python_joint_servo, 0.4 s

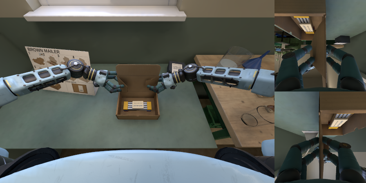R joints 89 54 -117 99 -20 37 -7, 461 -74 143, 0 86 -50, -100 1 0, 2, tips 19 -8 126, 19 10 129, -19 13 129, -19 -7 130. L joints 77 61 -96 104 -38 45 8, 451 90 175, -1 -87 -50, 100 -1 0, 34, tips 19 22 131, 19 -28 131, -19 -23 131, -19 24 131. Torso joints 723. Base. Head 0 57. Camera 123 1 610, 54 0 -84, 0 -100 0
right.servo_j([1.560, 0.937, -2.047, 1.729, -0.346, 0.654, -0.114])
right.gripper.move(0.002)
right.move_thumb(0.019, -0.008, 0.126)
right.move_index(0.019, 0.010, 0.129)
right.move_middle(-0.019, 0.013, 0.129)
right.move_ring(-0.019, -0.007, 0.130)
left.servo_j([1.336, 1.071, -1.670, 1.810, -0.668, 0.784, 0.143])
left.gripper.move(0.034)
left.move_thumb(0.019, 0.022, 0.131)
left.move_index(0.019, -0.028, 0.131)
left.move_middle(-0.019, -0.023, 0.131)
left.move_ring(-0.019, 0.024, 0.131)
torso.move(0.723)
base.move(0.000, 0.000, 0.000)
head.move(-0.001, 0.998)

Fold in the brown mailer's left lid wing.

right.servo_j([1.562, 0.937, -2.047, 1.729, -0.349, 0.654, -0.117])
right.gripper.move(0.000)
right.move_thumb(0.019, 0.002, 0.121)
right.move_index(0.019, -0.020, 0.109)
right.move_middle(-0.019, -0.016, 0.111)
right.move_ring(-0.019, 0.025, 0.107)
left.servo_j([1.339, 1.016, -1.670, 1.780, -0.679, 0.763, 0.167])
left.gripper.move(0.019)
left.move_thumb(0.019, 0.014, 0.131)
left.move_index(0.019, -0.021, 0.131)
left.move_ring(-0.019, 0.017, 0.131)
head.move(0.000, 0.998)
